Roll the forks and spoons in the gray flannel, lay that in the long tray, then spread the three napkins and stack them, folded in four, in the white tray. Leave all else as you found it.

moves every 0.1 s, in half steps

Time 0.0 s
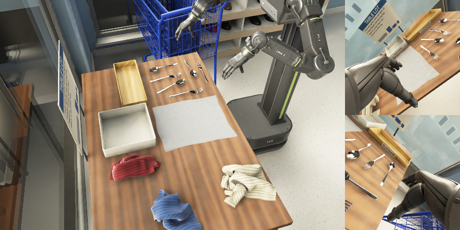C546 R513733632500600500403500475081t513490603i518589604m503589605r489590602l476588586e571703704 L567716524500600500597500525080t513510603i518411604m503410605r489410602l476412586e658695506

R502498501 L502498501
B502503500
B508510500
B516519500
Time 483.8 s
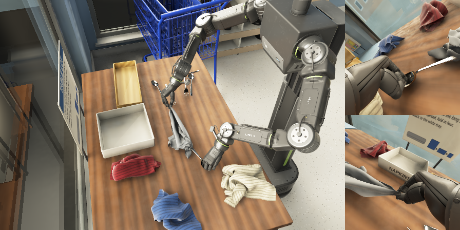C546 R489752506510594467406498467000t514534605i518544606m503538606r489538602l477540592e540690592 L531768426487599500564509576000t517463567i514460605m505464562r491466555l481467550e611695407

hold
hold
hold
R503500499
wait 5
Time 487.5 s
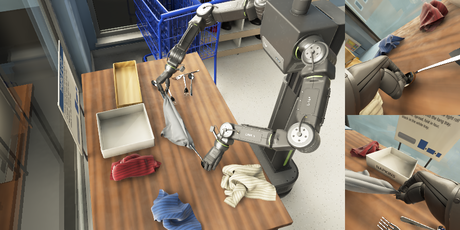C546 R483745522510594467406498467000t514534605i518544606m503538606r489538602l477540592e541682604 L531768426487599500564509576000t517463567i514459605m505464562r491466555l481467550e611695407

R499496508
R497492516 L506510489
R495490522 L507510485
R495488522 L508510482
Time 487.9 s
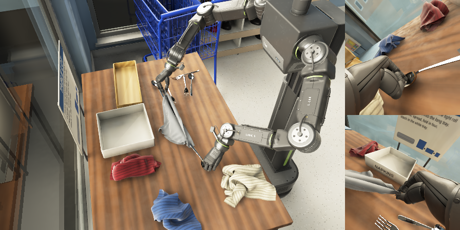C546 R483744525510594467406498467000t514534605i518544606m503538606r489538602l477540592e542682606 L532768425487599500564509576000t517463567i514459605m505464562r491466555l481467550e611695407

R498488520 L507510477
R499486515 L507510473
R503486511 L506510468
R506486508 L507510466
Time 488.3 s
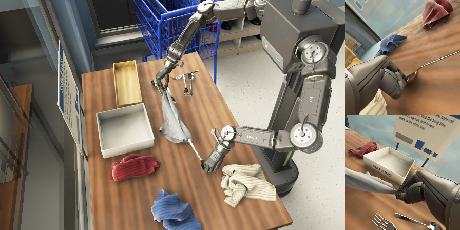C546 R483742527510594467406498467000t514534605i518544606m503538606r489538602l477540592e542680608 L532768422487599500565508576000t517463568i514459605m505464562r491466555l481467550e612694406

R506486508 L507508466
R504488506 L506510470
R503490503 L504510476t501499500
L504510482
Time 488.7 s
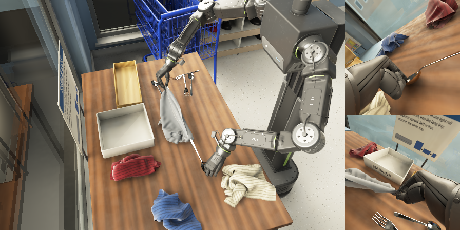C546 R483740528510594467406498467000t514534605i518544606m503538606r489538602l477540592e543679610 L532768418487599500565508576000t517463568i514459605m505464562r491466555l481467550e614693405

R502496501
hold
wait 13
Lt500500501
hold
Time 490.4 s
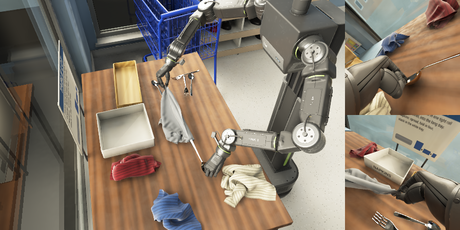C546 R483739528510594467406498467000t514534605i518544606m503538606r489538602l477540592e543679610 L532768418487599500565508576000t518463568i514460605m505464562r491466555l481467550e614693405

hold
Lt499501500
hold
hold
hold
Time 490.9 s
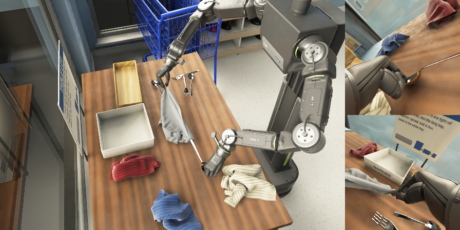C546 R483739528510594467406498467000t514534605i518544606m503538606r489538602l477540592e543679610 L532768418487599500565508576000t517463568i514460605m505464562r491466555l481467550e614693405

hold
hold
Lt501500500
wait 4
Lt500499500
hold
hold
L506510489
L507510485
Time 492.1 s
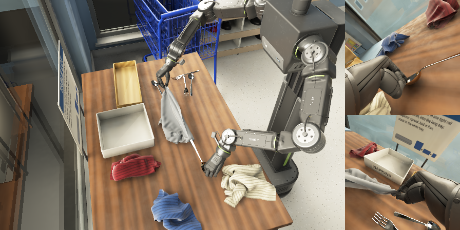C546 R483739528510594467406498467000t514534605i518544606m503538606r489538602l477540592e543679610 L532768418487599500565508576000t518463567i514460605m505464562r491466555l481467550e614693405

L507510479
L507510473
L506510468
L507510466
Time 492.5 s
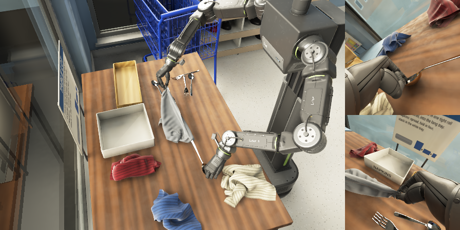C546 R483740528510594467406498467000t514534605i518544606m503538606r489538602l477540592e543679610 L532768415487599500564508576000t518462567i515460604m505464562r491466555l481467550e615692404

L506510468
L506510468
L507510466t500501500
L509508467i497485503
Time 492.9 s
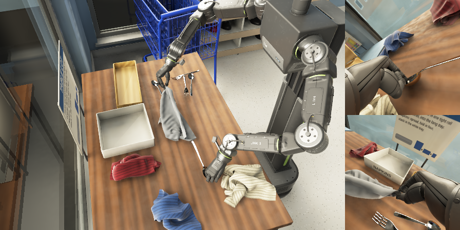C546 R483740529510594467406498467000t514534605i518544606m503538606r489538602l477540592e543679610 L533768411488599499564508576000t518462567i514459605m505464562r491466555l481467550e616691404

L506508477
L506504483i498490501
hold
Li498491501
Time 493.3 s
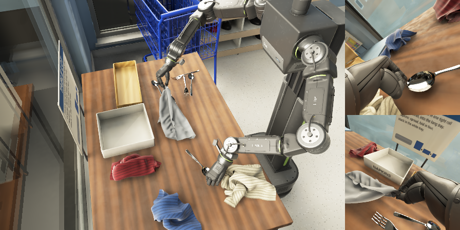C546 R483739529510594467406498467000t514534605i518544606m503538606r489538602l477540592e543679610 L533769408488599499564508576000t518463568i513453606m505464562r491466555l481467550e617690403

hold
Li499495500
hold
Li499494501
L503502499
L503498499i499495500
L503488499
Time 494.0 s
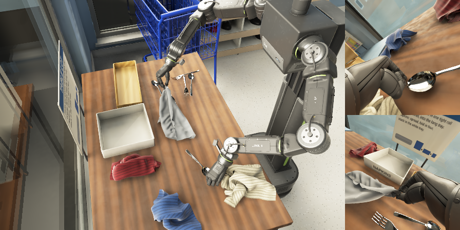C546 R483740528510594467406498467000t514534605i518544606m503538606r489538602l477540592e543679610 L533768407488599499564508576000t518463568i513453606m505464562r491466555l481467550e617690403

L501474498i499496500
L501464503500502500500i500503499
L501460509501506498500i501506499
L499468521501512496500i501505499
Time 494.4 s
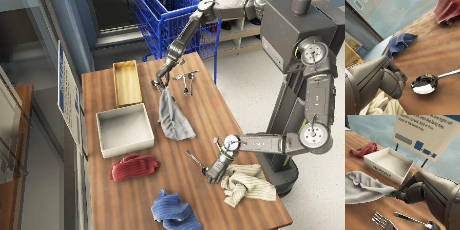C546 R483739528510594467406498467000t514534605i518544606m503538606r489538602l477540592e543679610 L533763408488599500566508575000t518463568i514458605m505464562r491466555l481467550e618688402

L498478533504520495500e494482494
L496490543505528491500
L495496549507532492500
L495502547505530491500
